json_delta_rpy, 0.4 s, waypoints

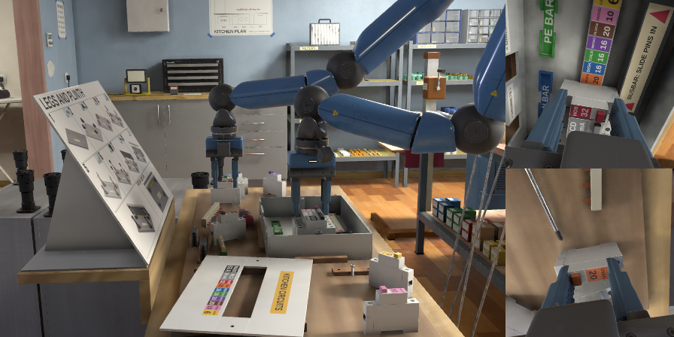R 654 -276 69, 0 0 -100, 100 -4 0, 41. L 473 38 81, 1 1 -100, -100 1 -1, 52. Base. Camera 652 1203 414, -5 -98 -20, -100 5 -1

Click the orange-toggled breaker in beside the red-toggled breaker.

{"right": {"position": {"x": -0.3, "y": 0.9, "z": 11.6}, "rotation": {"roll": -0.1, "pitch": 0.3, "yaw": 0.0}, "grip": 0.33}, "left": {"position": {"x": 1.0, "y": 0.3, "z": 12.7}}}
